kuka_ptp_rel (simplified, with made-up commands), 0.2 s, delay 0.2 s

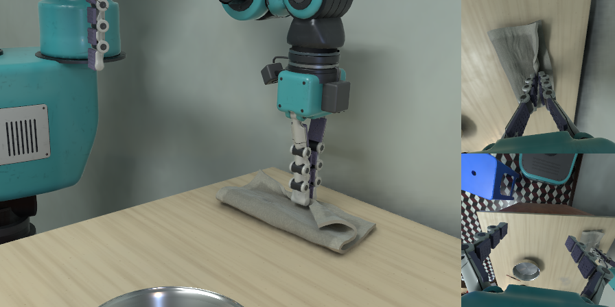R joints -22 17 126 0 90 22, 469 -4 193, 0 0 -100, 0 100 0, 116. L joints 13 47 142 0 89 3, 582 303 34, 1 1 -100, -28 96 0, 3. Torso joints 109. Camera 1135 -162 322, -80 50 -32, 52 85 3

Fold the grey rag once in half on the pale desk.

L: PTP_REL {A1 -0.02, A2 -0.10, A3 -0.16, A4 0.02, A5 0.07, A6 -0.01}
L: GRIP(39.5)
